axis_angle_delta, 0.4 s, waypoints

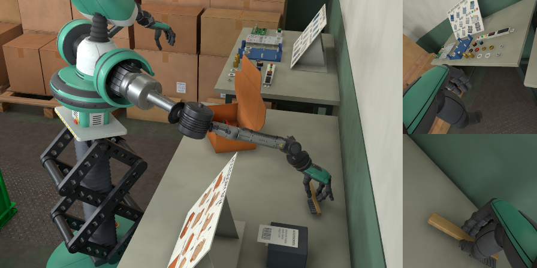R 524 -683 29, 1 -7 -100, 84 -55 4, 12, tips 16 25 124, 23 52 126, 4 52 125, -12 52 122, -28 89 109. L 480 317 275, 18 0 -98, -98 -3 -18, 47, tips 15 -16 124, 21 -78 125, 4 -78 125, -12 -78 122, -28 -80 109. Base. Camera -510 -1560 993, 47 73 -49, 85 -53 2

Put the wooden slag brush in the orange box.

right position: -0.5 1.4 9.2; rotation: -0.04 -0.64 0.77 0.2; gripper: 0.1; thumb: 0.2 3.2 -1.2; index: -0.4 -1.8 -0.9; middle: 0.1 -0.7 -0.4; ring: 0.1 -0.5 -0.2; little: 0.1 0.0 0.0
left position: -0.1 0.0 0.0; gripper: 4.7; thumb: 0.0 0.0 0.0; index: 0.0 0.0 0.1; middle: 0.0 0.0 0.0; ring: 0.0 0.0 0.0; little: 0.0 0.0 0.0
base: 0.0 0.0 0.0
